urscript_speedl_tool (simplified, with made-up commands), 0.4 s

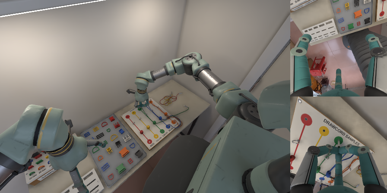R -33 720 590, -6 100 2, 71 3 70, 0, tips 0 -7 134, 7 5 134, -7 4 134. L -207 467 136, 0 100 0, 62 0 78, 142, tips 0 82 147, 71 -41 147, -71 -41 147. Base. Camera 1537, 0 73 69, 100 1 0

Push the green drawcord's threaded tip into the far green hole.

right: speedl(in_tool([-0.002, 0.000, 0.004, 0.00, 0.00, 0.00]), a=5)
right: rq_move(255)
right: set_thumb([0.000, 0.000, 0.000])
right: set_index([0.000, 0.000, 0.000])
right: set_middle([0.000, 0.000, 0.000])
left: speedl(in_tool([0.000, 0.000, 0.000, 0.00, 0.00, 0.00]), a=5)
left: rq_move(0)
left: set_thumb([0.000, 0.000, 0.000])
left: set_index([0.000, 0.000, 0.000])
left: set_middle([0.000, 0.000, 0.000])
set_base([0.000, 0.000, 0.000])
